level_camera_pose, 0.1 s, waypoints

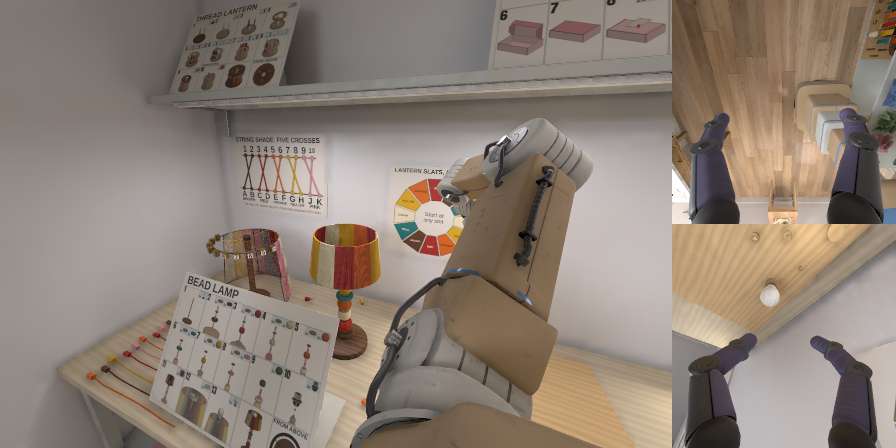R 399 360 592, 40 91 12, -28 0 96, 63, tips 0 -40 146, 0 39 147. L -518 299 -282, 0 100 0, 36 0 93, 126, tips 0 75 146, 0 -74 147. Base. Head -69 19. Camera 595, 0 33 95, 100 0 0
R600590398540591512472500596063t500500500i500500500 L370575180500600500536500593126t500500500i500500500 B500500500 E500500

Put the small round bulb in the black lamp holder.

R608606395541590513470500595064t500499500i500501500 E500501
